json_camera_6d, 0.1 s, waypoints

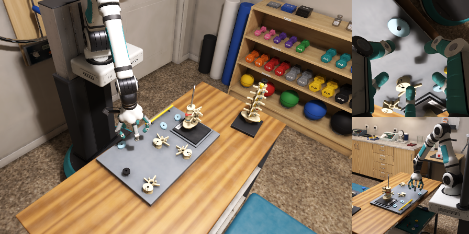R -186 58 1119, -3 70 72, 76 -45 47, 82, tips 0 -50 146, 46 -15 146, 28 39 146, -28 39 146, -45 -15 146. Base. Camera 921, 8 -73 -68
{"arm": {"position": [-0.186, 0.058, 1.119], "rotation": [-0.649, -0.557, 0.518, 0.760, -0.452, 0.467], "gripper": 0.082, "thumb": [0.000, -0.050, 0.146], "index": [0.046, -0.015, 0.146], "middle": [0.028, 0.039, 0.146], "ring": [-0.028, 0.039, 0.146], "little": [-0.045, -0.015, 0.146]}, "base": [0.000, 0.000, 0.000]}

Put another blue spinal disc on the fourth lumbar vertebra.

{"arm": {"position": [-0.236, 0.097, 1.097], "rotation": [-0.878, -0.376, 0.297, 0.472, -0.579, 0.664], "gripper": 0.070, "thumb": [0.000, -0.047, 0.146], "index": [0.041, -0.013, 0.146], "middle": [0.025, 0.034, 0.146], "ring": [-0.025, 0.035, 0.146], "little": [-0.041, -0.013, 0.146]}, "base": [0.000, 0.001, 0.000]}
